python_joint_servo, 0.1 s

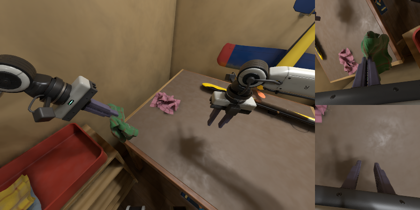R joints 101 58 -103 112 -89 83 69, 435 -265 906, 5 0 -100, -25 -97 -1, 37. L joints 67 70 -56 128 94 -71 -93, 419 174 989, 28 -48 -83, -43 71 -55, 3. Torso joints 339. Base. Head 0 45. Camera 151 0 1310, 71 0 -71, 0 -100 0
right.servo_j([1.759, 1.009, -1.796, 1.962, -1.545, 1.447, 1.196])
right.gripper.move(0.037)
left.servo_j([1.174, 1.216, -0.969, 2.230, 1.640, -1.248, -1.625])
left.gripper.move(0.003)
torso.move(0.339)
base.move(0.000, 0.000, 0.000)
head.move(0.002, 0.786)

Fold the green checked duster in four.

right.servo_j([1.755, 1.070, -1.794, 1.982, -1.532, 1.438, 1.155])
left.servo_j([1.180, 1.075, -0.986, 2.163, 1.638, -1.277, -1.719])
left.gripper.move(0.000)
torso.move(0.340)
head.move(0.005, 0.785)
